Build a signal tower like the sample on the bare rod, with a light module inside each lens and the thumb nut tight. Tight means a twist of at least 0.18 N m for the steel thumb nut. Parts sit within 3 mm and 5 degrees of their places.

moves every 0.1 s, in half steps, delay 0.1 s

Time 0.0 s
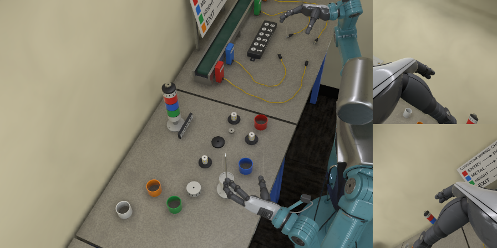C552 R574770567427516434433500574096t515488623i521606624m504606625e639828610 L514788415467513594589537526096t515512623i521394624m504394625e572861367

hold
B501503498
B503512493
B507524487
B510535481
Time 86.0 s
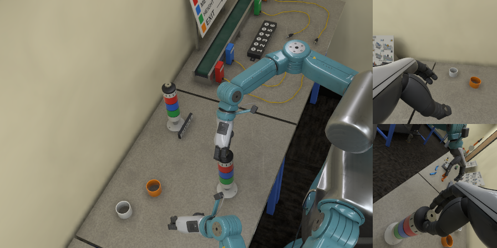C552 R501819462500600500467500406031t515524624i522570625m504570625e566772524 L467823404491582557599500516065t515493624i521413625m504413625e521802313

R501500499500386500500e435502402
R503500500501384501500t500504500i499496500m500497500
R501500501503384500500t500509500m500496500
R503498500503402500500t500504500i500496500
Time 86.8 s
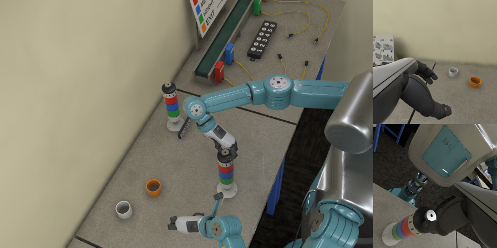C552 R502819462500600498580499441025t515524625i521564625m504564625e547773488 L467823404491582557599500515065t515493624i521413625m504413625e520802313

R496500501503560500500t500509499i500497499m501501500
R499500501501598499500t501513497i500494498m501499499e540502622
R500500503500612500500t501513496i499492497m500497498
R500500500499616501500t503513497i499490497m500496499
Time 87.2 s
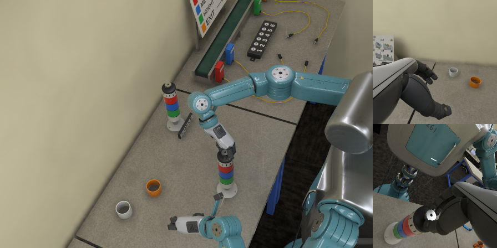C552 R501819462500600501552501415021t514527624i521563625m504564625e551772502 L467823404492582557599499515065t515493624i521413625m504413625e521802313

R500500500499616501500i499489497e570490604
R500498500497612500500
R500500500497602500500
R499500501499592501500e540442534
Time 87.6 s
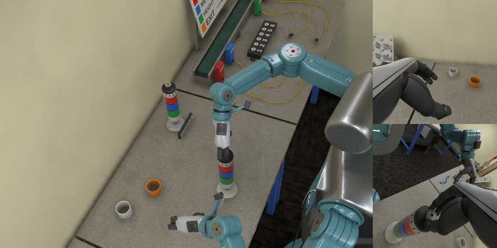C552 R501819462501600501473501404019t513528624i521563625m504561624e565770523 L467823404492582557599500515065t515493624i521413625m504413625e520802313

R500500500499586501500
R500498500499580501500
R500500500499576501500e506462495
R500500500501582501500e492506494 Le500498500
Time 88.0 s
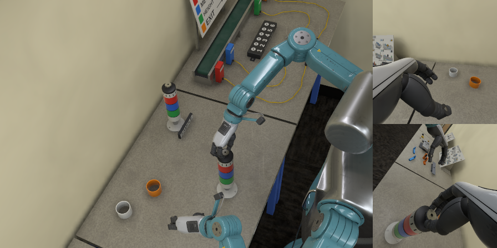C552 R501819462501600500421501439019t514528624i521563625m504561624e571757526 L467823404491582557599500515065t515493624i521413625m504413625e520802313

R500500500501592501500t504513497e476530487
R499500501500602503500
R499500501500610503500e452492443
R497498500501614501500
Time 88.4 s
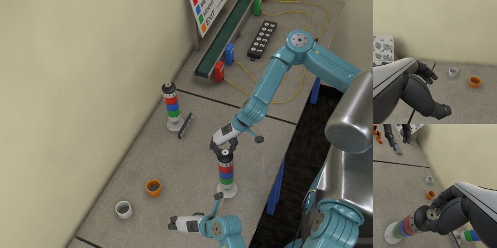C552 R501819463501600499400501500019t514528624i521563626m504561624e567759523 L467823404491582557599500515065t515493624i521413625m504413625e520802313

R497500500503614500500e442492412
R499500501503614500500e448490406
R500498500501616501500
R500498500501616501500
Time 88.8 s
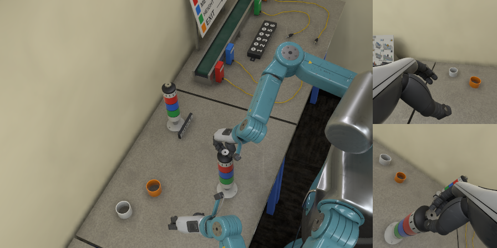C552 R501819463501600499432501573019t514527624i521563625m504561624e556757506 L467823404491582557599500516065t515493624i521413625m504413625e520802313

R500500500503616500500t505514497m500499500
R500500500501594499500t503508499i500495499
R500500500501550499500t500501500i500499500m500500499
Rt500499500i500501500m500501500
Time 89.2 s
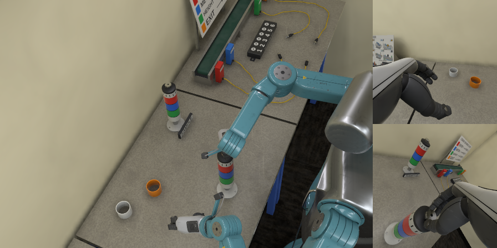C552 R501819463500600499504501600020t514527625i521563626m504561625e548762490 L467823404491582557599500516065t515493624i521413625m504413625e520802313

R499500501t500498500i500501500m500502500
Rt501498499i500502499m500503500
Rt501498500i500503500m500503500
Rt501497500i500506500m500506501
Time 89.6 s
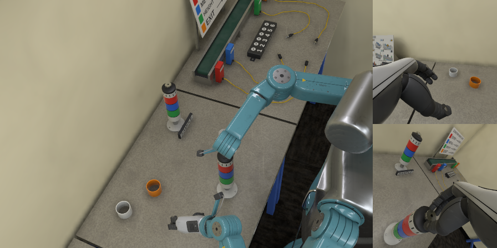C552 R501819463500600500511500599024t513525625i521564626m504563624e548763489 L467823404491582557599500515065t515493624i521413625m504413625e520802313

Rt501498500
Rt501500500i500503500m500504501
Rm500502500
hold
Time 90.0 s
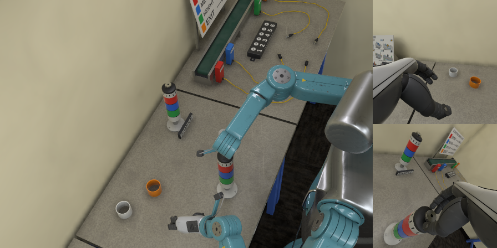C552 R501819463500600500511500599031t515523625i521570626m504569625e548763489 L467823404491582557599500515065t515493624i521413625m504413625e520802313

hold
R499498501500454500500t500501500
R497498500500408500500
R499498501500388500500e532468577
R500500500500386500500
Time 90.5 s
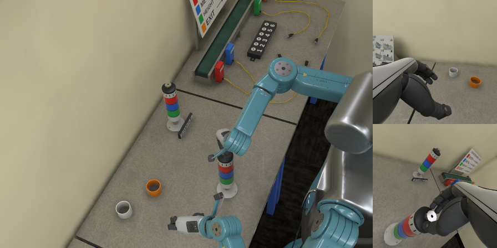C552 R501819463500600500468500595031t515524625i521570626m504570625e550761495 L467823404491582557599500515065t515493624i521413625m504413625e520802313

R499500499500386500500
R499500499499388501500e552490588
R500500500497388500500
R500500500499388499500
